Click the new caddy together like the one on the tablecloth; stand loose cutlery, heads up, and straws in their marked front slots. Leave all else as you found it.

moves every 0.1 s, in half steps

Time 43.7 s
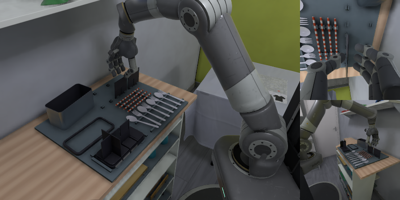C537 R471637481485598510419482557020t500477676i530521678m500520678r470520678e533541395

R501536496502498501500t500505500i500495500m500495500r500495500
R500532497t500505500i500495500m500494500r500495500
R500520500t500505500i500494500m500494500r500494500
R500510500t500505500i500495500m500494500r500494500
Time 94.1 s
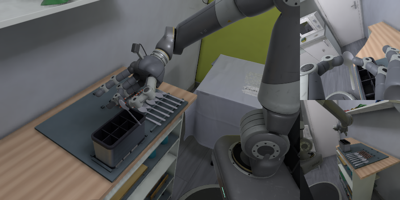C537 R481605383444538426432529567020t500472659i530595676m500515663r470595676e578523376

R456498440506486546500
R451504446505488544500
R461504459505492535500
R472502474502496523500
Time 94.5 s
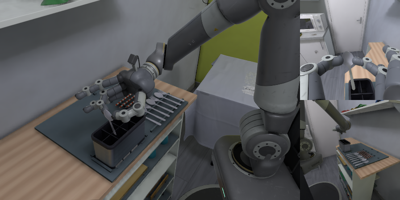C537 R472605372441524423421504561020t500472659i530595676m500515663r470595676e570524377

R486502488501498511500
R495502496
hold
hold
R502512501
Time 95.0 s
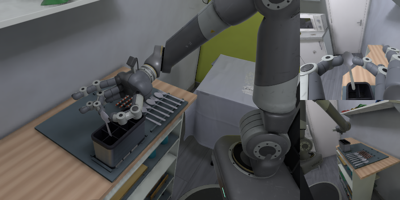C537 R471605371441522422421501561020t500472659i530595676m500515663r470595676e568524377

R500526503
R498544506
R499558507
R499564507
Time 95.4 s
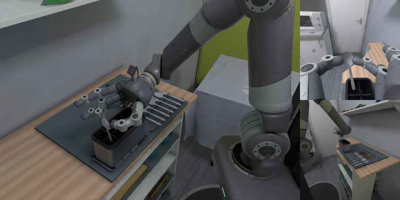C537 R471614372441522422421501561020t500472659i530595676m500515663r470595676e559526379

R498562509
R499554510
R499544507e455520510
R500532503e468514504
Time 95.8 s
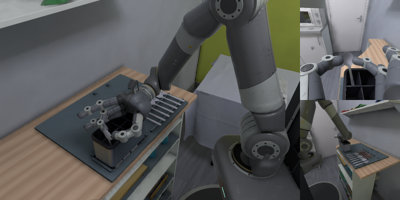C537 R470627374441522422421501561020t500472659i530595676m500515663r470595676e547531383

R500518500
R502508501
hold
hold
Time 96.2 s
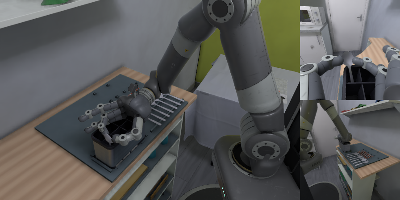C537 R470629374441522423421502561020t500472659i530595676m500515663r470595676e544532383

hold
R502498501t500508497i500503499m500490494r500502499
R502498504t500504498i500514493m500498496r500514492
R508494512501502493500t500500499i500521488m500508497r500524486
R515490520502504486500t500499499i500516490m500511497r500522486
